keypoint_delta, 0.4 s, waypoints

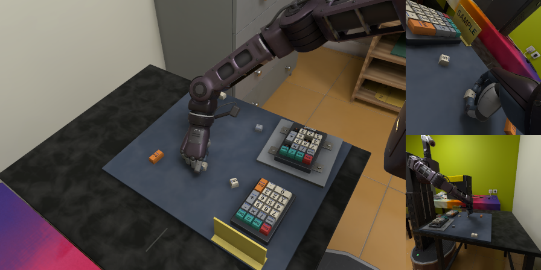R -43 645 499, 0 100 0, -32 0 -95, 7, tips 14 24 91, 15 51 92, 5 37 58, -8 35 51, -18 33 47. Base. Camera 665, -5 72 69, 100 6 0

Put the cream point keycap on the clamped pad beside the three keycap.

R540473479544486538534498556t500501499i500498499m500500500r500500500l500500500
